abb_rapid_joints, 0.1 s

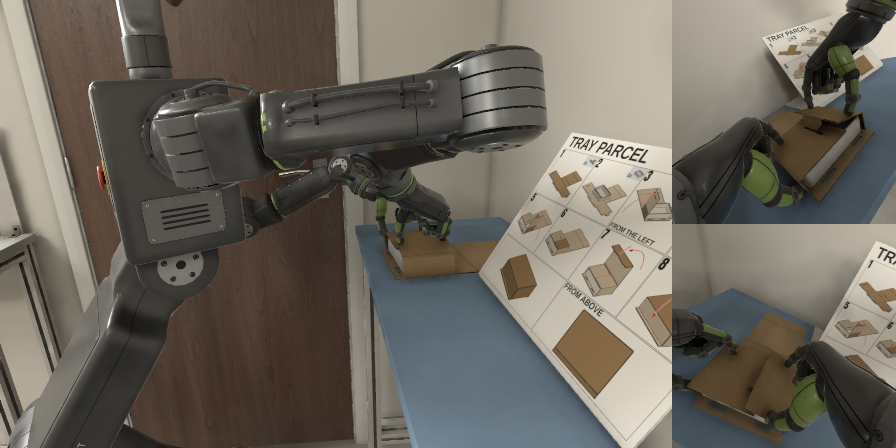R joints 100 45 -113 130 42 -75 128, 452 -132 70, 14 29 -95, 90 -43 0, 47, tips 14 4 123, 15 89 124, 6 44 74, -10 40 66, -21 39 60. L joints 32 16 -30 97 63 -63 -12, 499 -19 38, -1 -47 -88, -61 70 -37, 46, tips 14 -4 123, 14 -87 124, 6 -44 75, -10 -41 66, -22 -39 60. Torso joints 427. Base. Camera -73 -725 354, 46 83 -30, 86 -50 -5
T_ROB_R: MoveAbsJ [99.7,45.3,-113.1,129.9,42.3,-75.0,127.7], vmax, fine, tool0;
T_ROB_R: g_MoveTo 47.3;
T_ROB_R: Set_thumb [14.1,4.0,123.2];
T_ROB_R: Set_index [14.7,88.9,123.9];
T_ROB_R: Set_middle [6.2,43.7,74.5];
T_ROB_R: Set_ring [-9.7,40.2,66.2];
T_ROB_R: Set_little [-21.4,39.1,59.6];
T_ROB_L: MoveAbsJ [32.2,16.2,-29.5,97.0,62.6,-62.9,-11.9], vmax, fine, tool0;
T_ROB_L: g_MoveTo 45.8;
T_ROB_L: Set_thumb [13.5,-4.3,123.5];
T_ROB_L: Set_index [14.2,-86.6,124.2];
T_ROB_L: Set_middle [6.0,-43.6,74.7];
T_ROB_L: Set_ring [-9.8,-40.6,66.1];
T_ROB_L: Set_little [-21.6,-39.3,59.7];
Set_torso [426.6];
Set_base [0.0,0.0,0.0];

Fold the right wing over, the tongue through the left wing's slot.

T_ROB_R: g_MoveTo 47.1;
T_ROB_R: Set_thumb [13.6,4.1,123.2];
T_ROB_R: Set_index [14.5,88.3,124.0];
T_ROB_R: Set_middle [6.2,43.7,74.6];
T_ROB_R: Set_ring [-9.7,40.1,65.6];
T_ROB_R: Set_little [-21.3,39.4,59.2];
T_ROB_L: MoveAbsJ [32.5,16.3,-29.5,97.5,61.9,-63.5,-10.6], vmax, fine, tool0;
T_ROB_L: g_MoveTo 44.0;
T_ROB_L: Set_thumb [15.5,-4.3,123.5];
T_ROB_L: Set_index [13.6,-83.3,124.3];
T_ROB_L: Set_middle [6.0,-43.6,74.8];
T_ROB_L: Set_little [-21.4,-39.3,59.7];
